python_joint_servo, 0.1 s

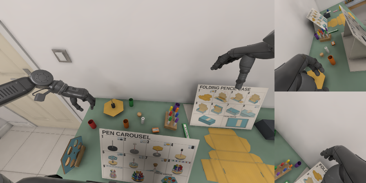R joints 88 70 -51 117 87 -92 30, 405 -300 459, 0 0 -100, 97 26 0, 96, tips 15 -12 123, 21 106 124, 4 106 125, -13 107 122, -28 104 102. L joints 73 81 -80 107 122 -63 -49, 354 307 242, -15 -12 -98, -39 92 -5, 37, tips 15 -21 125, 24 -73 126, 6 -72 125, -10 -40 66, -21 -39 60. Torso joints 396. Base. Head 5 46. Camera 71 8 689, 69 6 -72, 9 -100 0
right.servo_j([1.541, 1.223, -0.897, 2.034, 1.517, -1.601, 0.522])
right.gripper.move(0.096)
right.move_thumb(0.015, -0.012, 0.123)
right.move_index(0.021, 0.106, 0.124)
right.move_middle(0.004, 0.106, 0.125)
right.move_ring(-0.013, 0.107, 0.122)
right.move_little(-0.028, 0.104, 0.102)
left.servo_j([1.274, 1.418, -1.402, 1.868, 2.135, -1.093, -0.856])
left.gripper.move(0.037)
left.move_thumb(0.015, -0.021, 0.125)
left.move_index(0.024, -0.073, 0.126)
left.move_middle(0.006, -0.072, 0.125)
left.move_ring(-0.010, -0.040, 0.066)
left.move_little(-0.021, -0.039, 0.060)
torso.move(0.396)
base.move(0.000, 0.000, 0.000)
head.move(0.088, 0.803)

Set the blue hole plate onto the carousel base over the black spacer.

right.servo_j([1.541, 1.224, -0.897, 2.035, 1.517, -1.601, 0.522])
left.servo_j([1.226, 1.613, -1.395, 2.036, 2.167, -1.112, -1.079])
left.move_thumb(0.015, -0.020, 0.125)
head.move(0.088, 0.802)
